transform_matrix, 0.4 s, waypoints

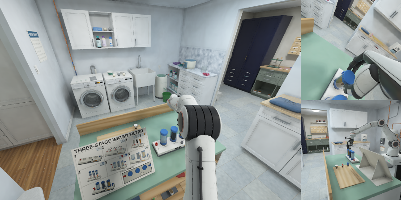R 685 -275 1017, 1 0 -100, 17 -98 0, 49, tips 21 29 176, 34 100 178, 9 99 178, -15 61 80, -31 59 72. Base. Camera 30 137 1644, 86 -18 -48, -20 -98 0
matrix: 0.985 0.174 0.013 0.685 0.174 -0.985 0.001 -0.275 0.013 0.001 -1.000 1.017; gripper: 0.049; thumb: 0.021 0.029 0.176; index: 0.034 0.100 0.178; middle: 0.009 0.099 0.178; ring: -0.015 0.061 0.080; little: -0.031 0.059 0.072
base: 0.000 0.000 0.000

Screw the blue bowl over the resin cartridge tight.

matrix: 0.984 0.175 0.008 0.687 0.175 -0.984 0.007 -0.280 0.009 -0.005 -1.000 1.017; gripper: 0.033; thumb: 0.026 0.059 0.169; index: 0.032 0.083 0.174; middle: 0.009 0.084 0.172; ring: -0.015 0.061 0.079; little: -0.030 0.059 0.072
base: 0.000 0.000 0.001
